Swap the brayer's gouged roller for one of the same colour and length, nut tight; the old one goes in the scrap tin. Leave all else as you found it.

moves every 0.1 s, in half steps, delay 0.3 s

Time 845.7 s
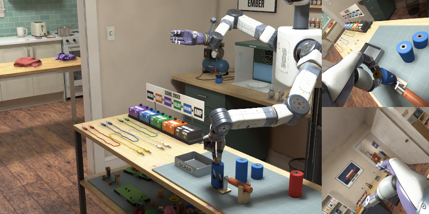C516 R532568786457493410411486544096t515488623i521606624m504606625r487607622l472604602e612557887 L558675646501600500538500408020t514470624i524435625m506435624r490460563l479460556e640629646

L501498502499382503500l500500498e573552527
L500500500501380502500m500506498r500499497l500500498
L500500500500380500500e524558553
L498500501498376501500r500499498l500499498
L498500501498376501500
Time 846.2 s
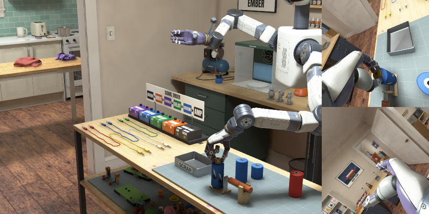C516 R532568786457493410411486544096t515488623i521606624m504606625r487607622l472604602e612557887 L558674647501600500596499472020t514471624i524436626m506436625r490460559l479460553e661640648

L498498501498374501500r499499499
L498498501497374499500
L498498501499376498500
L498498501499376498500t503485496i498509497r500499499
L498498501499382498500t502489497i498507498m500504498
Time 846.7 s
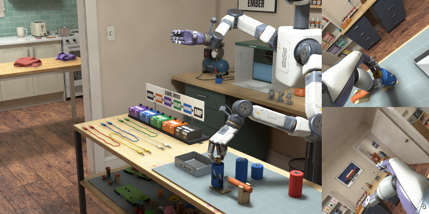C516 R532568786457493410411486544096t515488623i521606624m504606625r487607622l472604602e612557887 L558674647500600501565500576020t515471624i525436626m506436625r490458557l478459551e653653666

L499498503496416497500t501496499i499502499m500501499
L499498503498454496500t500501500i500499500m500499500r500501500
L500500500499484498500t500503500i501497500m500497500
Lt500504500i500496500m500495500
Lm500496500
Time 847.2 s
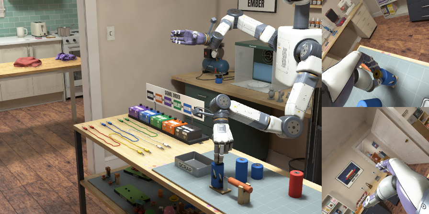C516 R532568786457493410411486544096t515488623i521606624m504606625r487607622l472604602e612557887 L558674647500600500493500600021t515472624i524435626m506435624r490458556l478459551e634654681

Li500496500r500500502l500501501
Lt500501500r500501504l501502503
L500500500500520500500i500499500l500502505
L500500500500556500500m500499501r500501506e550508462
L502500499500586500500i499500500
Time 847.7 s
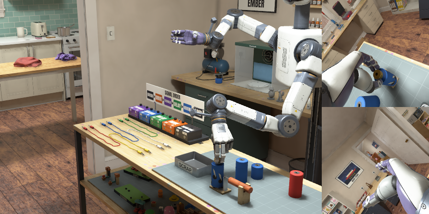C516 R532568786457493410411486544096t515488623i521606624m504606625r487607622l472604602e612557887 L558674647500600500490500599030t515476624i524430626m506431625r490459557l478459552e633654682

L504500498500598500500r500500504l501500502
L502500499500600500500r500500502
L500500500500600500500r500500502l501500502
L500498500501600502500t500496501i500505500m500506500l500500502
L500498500501602502500l500500502
